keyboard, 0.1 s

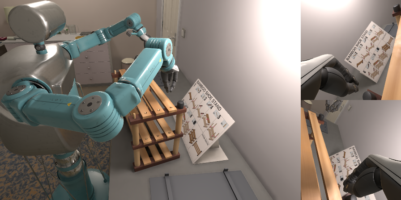R 77 363 633, 0 100 0, 59 0 81, 0, tips 14 41 124, 21 49 125, 5 50 125. L 4 363 1010, 0 100 0, -98 0 21, 0, tips 14 -41 125, 21 -49 125, 4 -50 125. Base. Camera 767, 0 55 83, 100 0 0

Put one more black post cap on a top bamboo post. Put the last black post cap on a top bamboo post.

R> a21 f1 w11 e1 j1 thumb 1 -2 0 index 0 1 1 L> d10 f5 s5 q3
